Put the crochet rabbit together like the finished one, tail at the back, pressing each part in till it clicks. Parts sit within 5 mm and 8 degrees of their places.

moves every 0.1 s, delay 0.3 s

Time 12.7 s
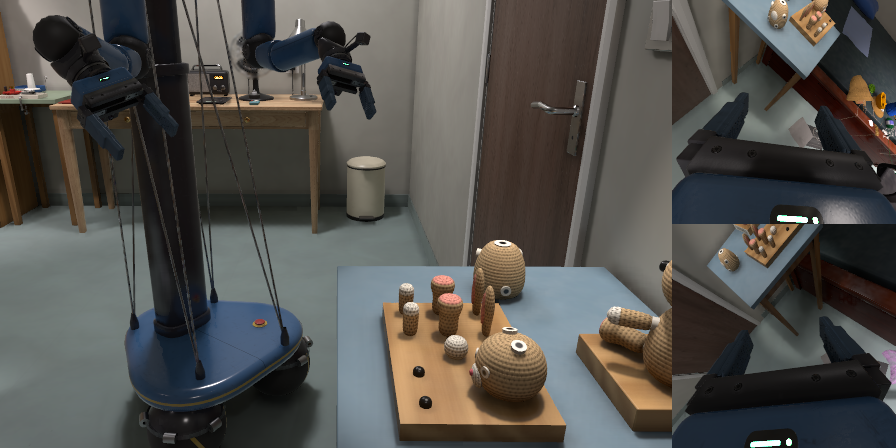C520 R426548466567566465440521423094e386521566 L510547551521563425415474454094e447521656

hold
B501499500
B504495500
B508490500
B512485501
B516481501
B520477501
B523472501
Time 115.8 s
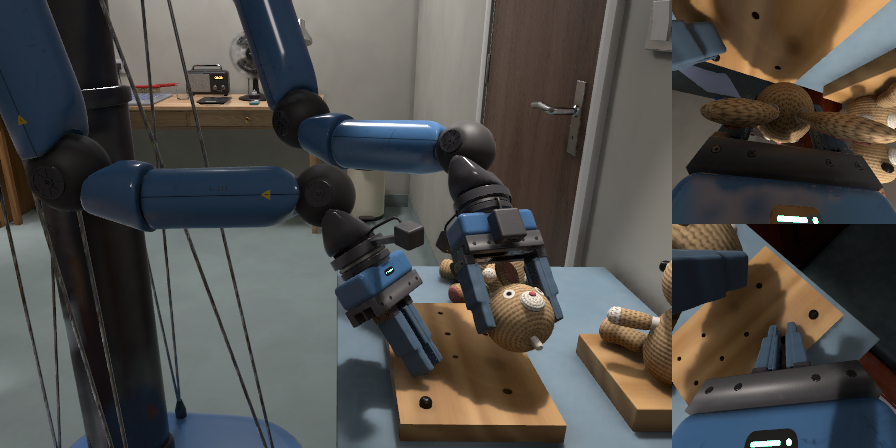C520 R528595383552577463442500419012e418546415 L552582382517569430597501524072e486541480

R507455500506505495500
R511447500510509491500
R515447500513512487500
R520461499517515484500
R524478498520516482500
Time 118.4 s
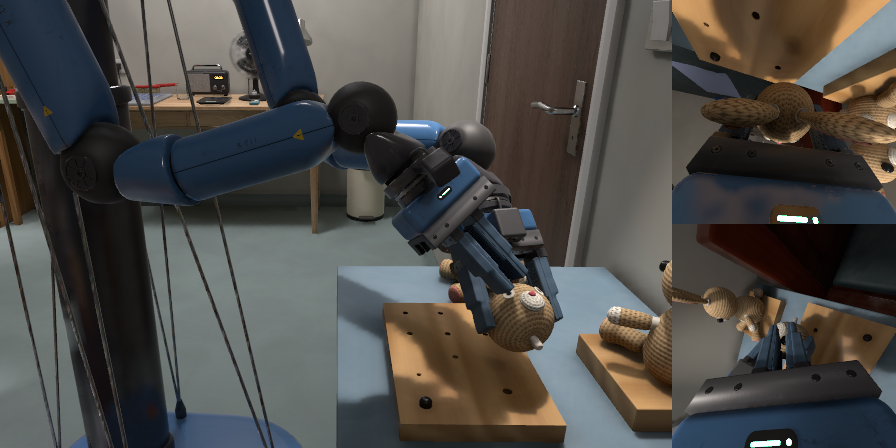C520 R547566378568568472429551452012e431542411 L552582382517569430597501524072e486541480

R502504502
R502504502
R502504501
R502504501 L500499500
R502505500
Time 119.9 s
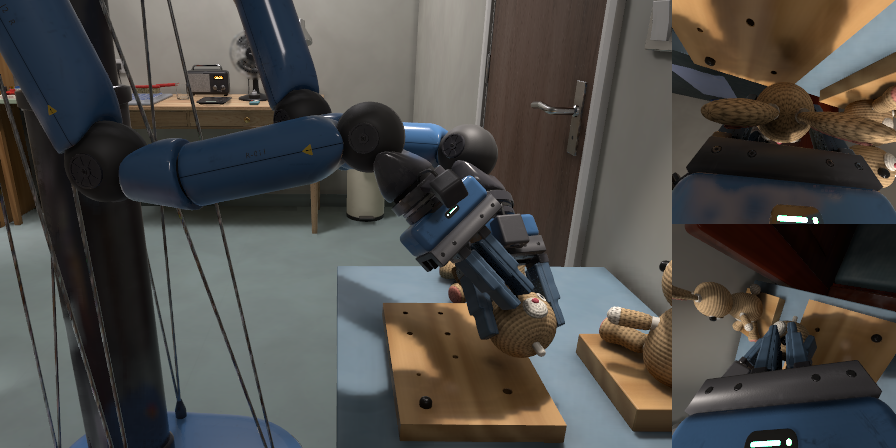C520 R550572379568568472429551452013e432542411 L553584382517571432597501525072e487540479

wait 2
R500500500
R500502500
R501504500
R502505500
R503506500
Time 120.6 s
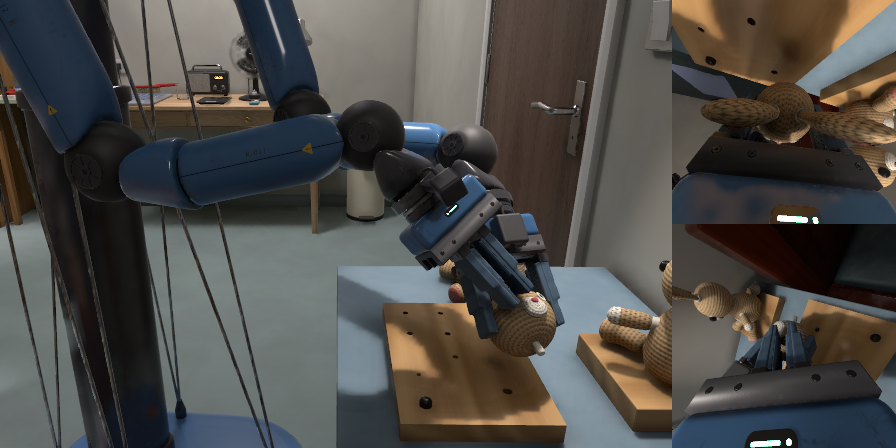C520 R550571379568568472429551452013e432542411 L553583383517571432597501525072e487540480

R504507500
R504508500
R504509500
R504510501
R505511501
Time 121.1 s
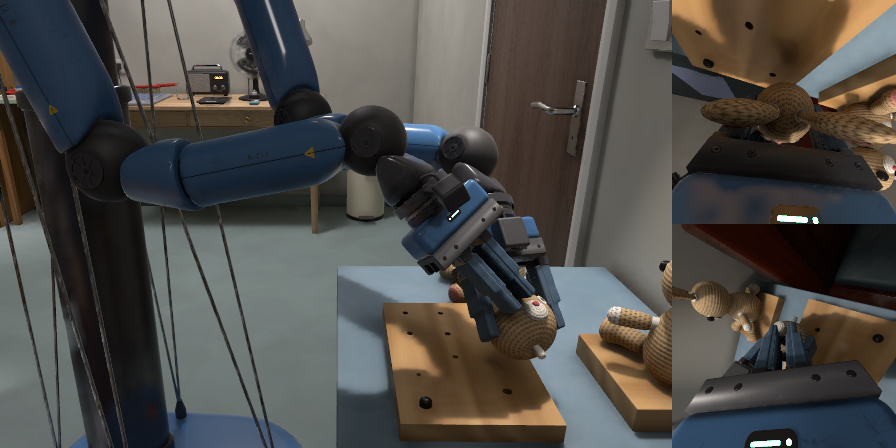C520 R551573379568568472429551452013e433542411 L554585383518572433596501526072e487540479

R505512500
R506513500
R505513500
R499499500 L499498500500500500500
R498498500
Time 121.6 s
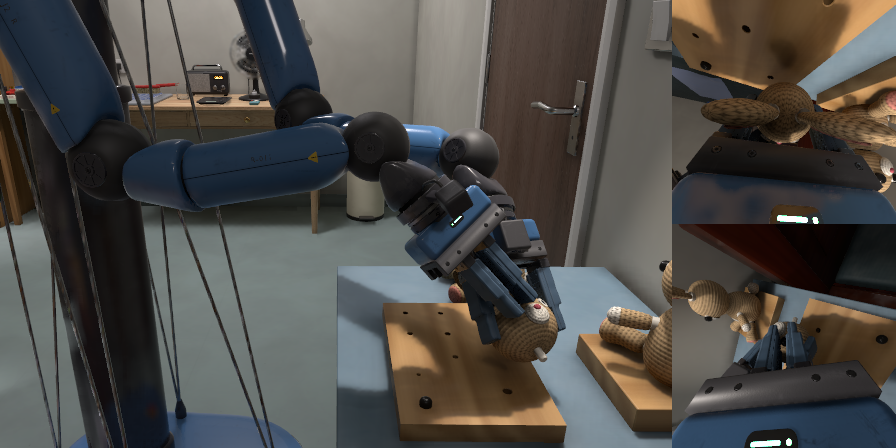C520 R551574380568568472429551452013e434542411 L554586383518573434596501527072e488540479

hold
hold
hold
hold
R500500499500500500510
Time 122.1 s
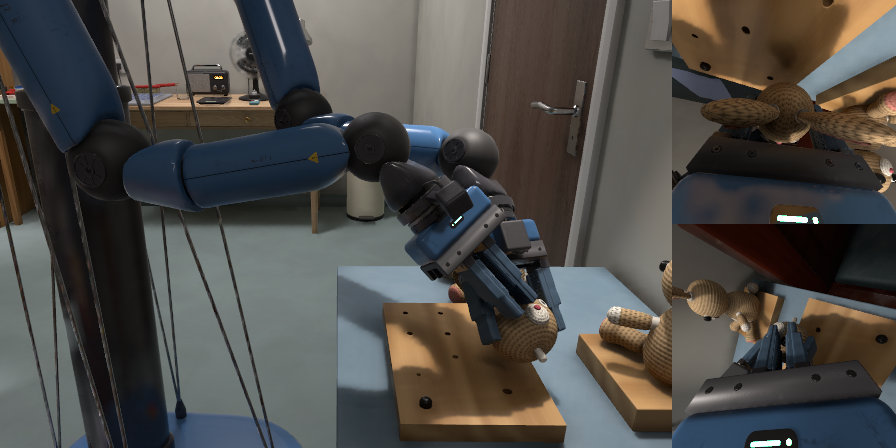C520 R551574380568568472429551452013e433542411 L554586383518573434596501527072e487540479

R499500500500500500509
R499500500
hold
hold
hold
R499498500
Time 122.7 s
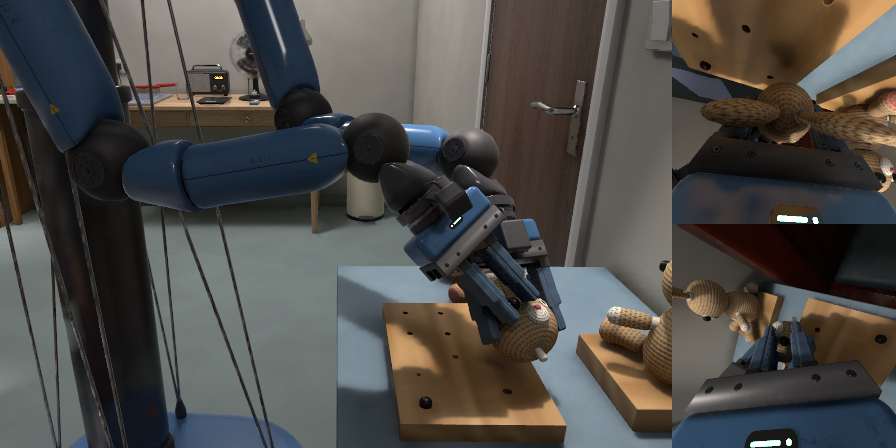C520 R551574379567568472429551452023e433542411 L554586383518573434596501527072e487540479

R496494500
R494492499502500501500
R495493499505501502500
R497496500510502505500
R497499501519504509500 L500500500
R498501502526504512500
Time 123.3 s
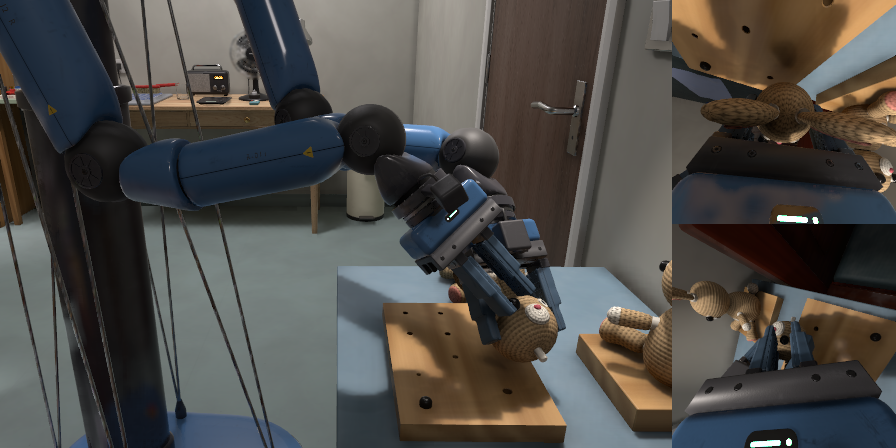C520 R549572379566570474428552454022e433542410 L554586383518573434596501527072e487540479

R499501503529503514500
R499500503530502514500
R498499503530501512500
R498498502527500510500
R499496501520499507500
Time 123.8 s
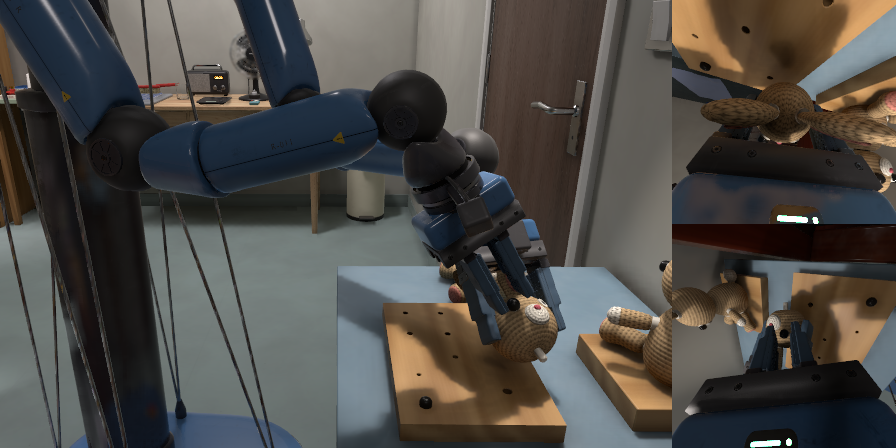C520 R548572380548587509414549483022e446534401 L554586383518573434596501527072e487540479

R500496500513499504479
hold
hold
hold
hold
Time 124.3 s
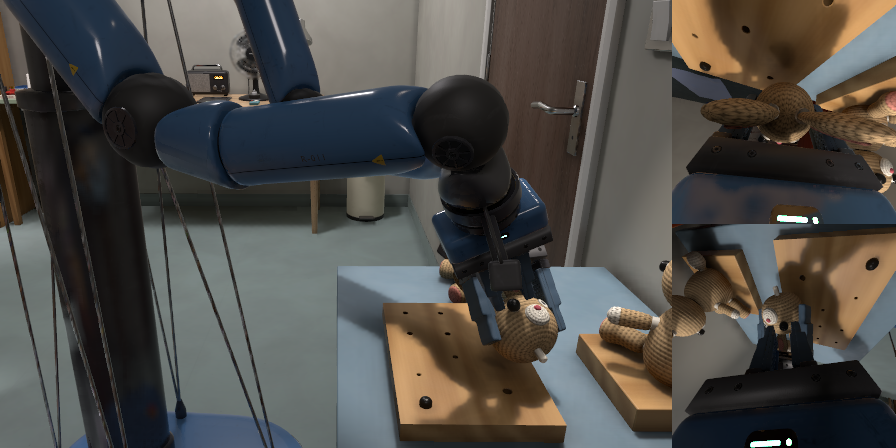C520 R548571381538584538409542498022e453526392 L554586383518573434596501527072e487540479

hold
hold
hold
hold
hold
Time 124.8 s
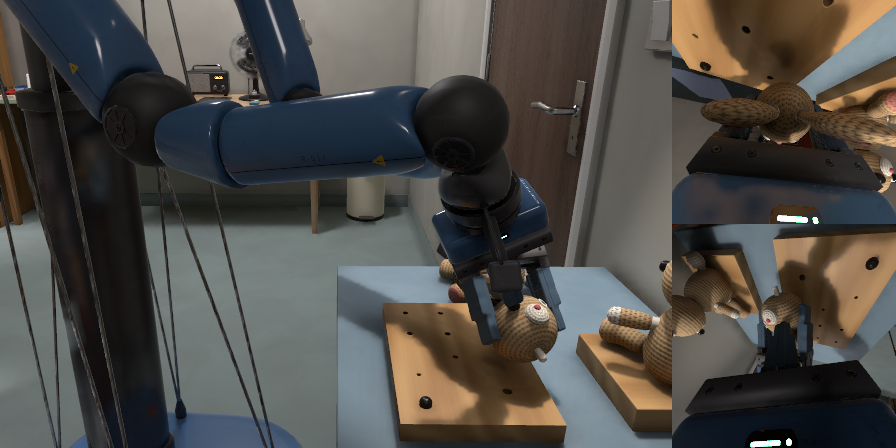C520 R548571381538585538409542498000e453526392 L554586383518573434596501527072e487540479

R500501501
R500502501
R500503501
R501504502
R502504502
R502504502
R502504502
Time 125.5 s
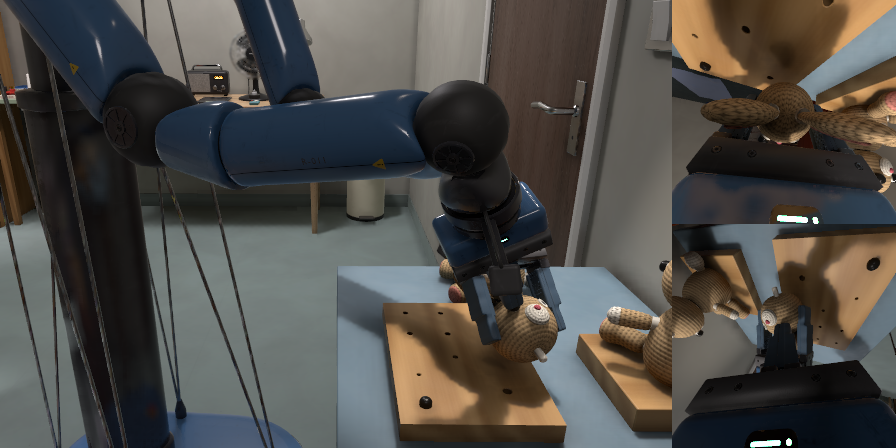C520 R548573381538585538409542497000e453526393 L554586383518573434596501527072e487540479

R502504502
R502505502
R502507502
R503508502
R503508503
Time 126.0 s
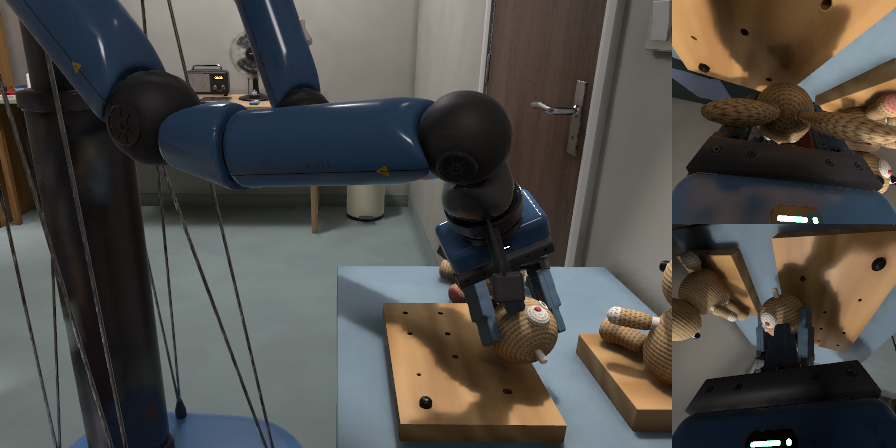C520 R549574382538585538409542497000e454526393 L555587384518573435596501528072e488540479

R503509503
R504510504
R504511504
R500500500500500500500 L500499500500500500500
R499499500
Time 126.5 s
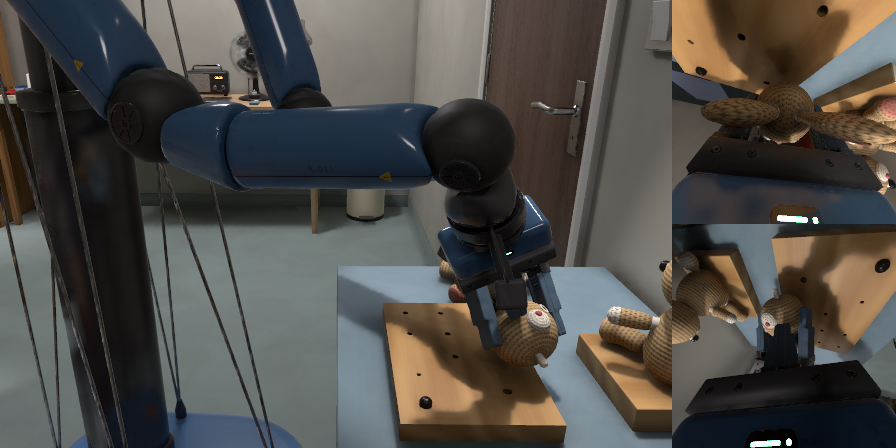C520 R550576382538584538409542497000e455525393 L555588384519574436596501529072e488540479

hold
L499500501
hold
hold
R499499500 L499499500500501500500
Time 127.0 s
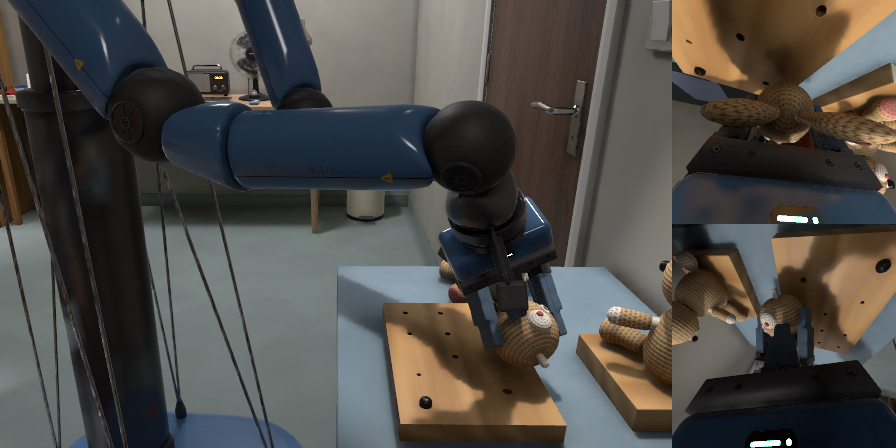C520 R550576382538584538409542497000e455525392 L555588384519574436596501529072e488539478

R498498500500501500500 L497497501501506498500
R497495498500501500526 L494496503502513495500
R494487494 L492495504503522493500
R490480491497499500500 L491495504503529491500
R483480489486497500500 L492494504501532489500
R477484489474494500500 L492495504499533488500
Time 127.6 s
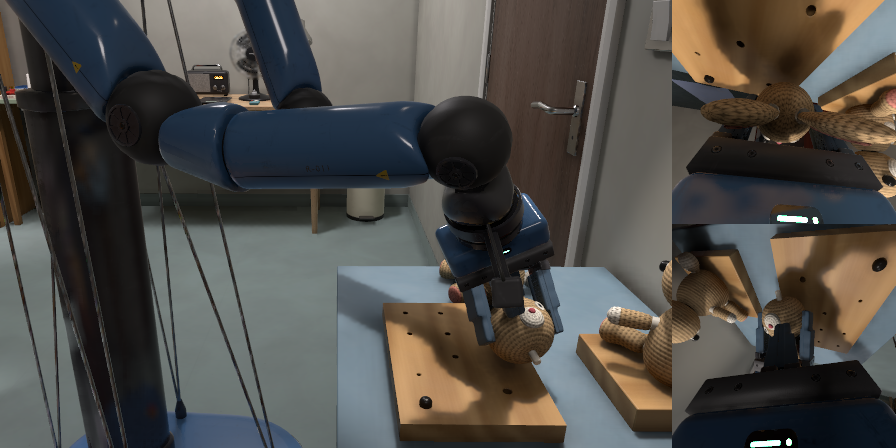C520 R548573381538584538409542498000e454526392 L553587385511575435599493509072e489539479

R475496492467491500500 L491494504497533488500
R476508495465490500500 L491494504494533488500
R477518496464488500500 L492494504492532488500
R478525495464486500500 L492494504491529488500
R477532496465486500500 L493494503492523490500
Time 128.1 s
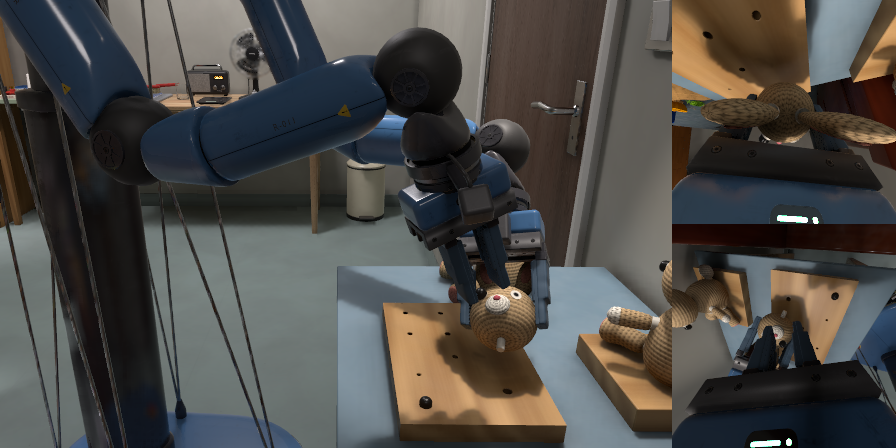C520 R537569376536593499411534469026e443536402 L548584387486573433582471451072e495536478

R476536497467486500500 L494495503494515494500
R479531499476489500500 L496497502496508497500
R484522500486494500500
R491513500493497500500
hold
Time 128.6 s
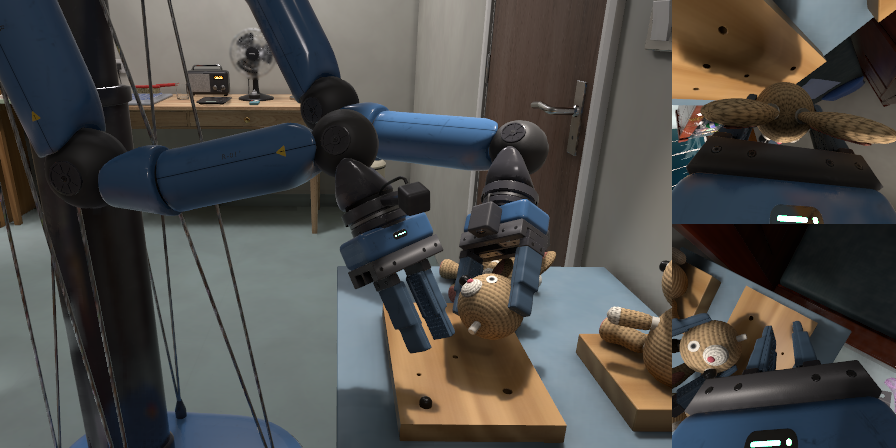C520 R525585374542579455424504435026e421546414 L545581389471567432554452431072e498535477

R500501500
hold
L499499500
hold
R500500499
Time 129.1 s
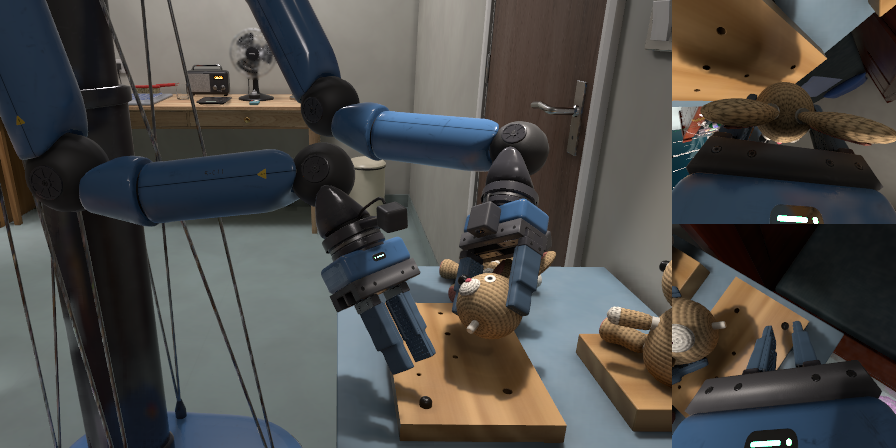C520 R522589374543576452426500433026e418546415 L545582389471567432554452431072e498535477

R504506495
R507512492
R509514491
R508514491
R506510493
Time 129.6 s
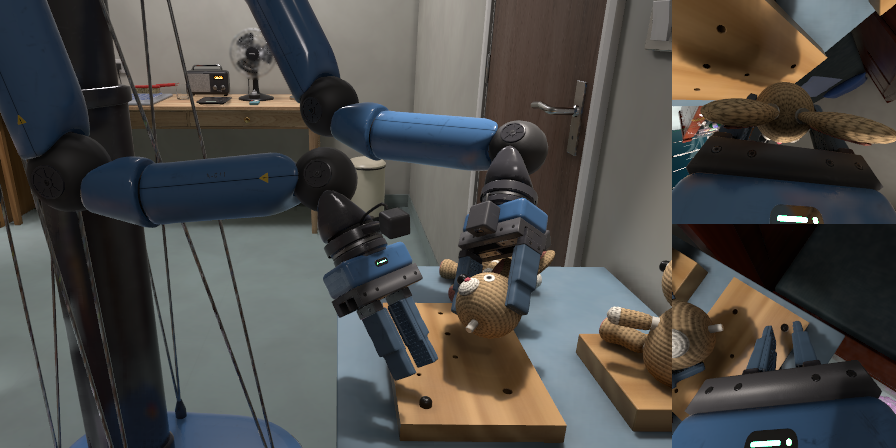C520 R524591372543576452426500433026e420546414 L545581389471567432554452431072e498535477

R504506496
R501503498
hold
R500500500
R500500500500500500474
